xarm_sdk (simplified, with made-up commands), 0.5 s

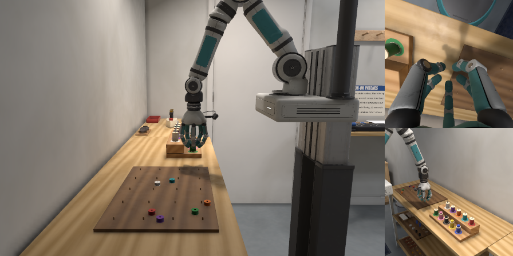R 437 -49 101, 0 -1 -100, 61 79 -1, 34, tips 0 -25 147, 23 -7 146, 15 20 146, -15 20 147, -23 -7 147. Base. Camera 455 1190 396, -1 -98 -18, -100 1 1
arm.set_servo_cartesian([437.3, -49.3, 101.2, -179.5, 0.2, 142.4])
arm.set_gripper_position(180)
arm.move_thumb(0.0, -24.7, 146.9)
arm.move_index(23.4, -7.5, 146.5)
arm.move_middle(14.7, 20.2, 146.4)
arm.move_ring(-14.6, 19.8, 146.7)
arm.move_little(-23.4, -7.5, 146.6)
base.move(0.0, 0.0, 0.0)

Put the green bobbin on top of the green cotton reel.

arm.set_servo_cartesian([439.3, 74.3, 88.8, -179.8, 0.0, 142.4])
arm.set_gripper_position(182)
arm.move_thumb(0.0, -25.0, 146.2)
arm.move_index(23.5, -7.6, 146.4)
arm.move_middle(14.8, 20.3, 146.4)
arm.move_ring(-14.6, 19.9, 146.7)
arm.move_little(-23.5, -7.6, 146.6)
base.move(0.0, 0.2, 0.0)
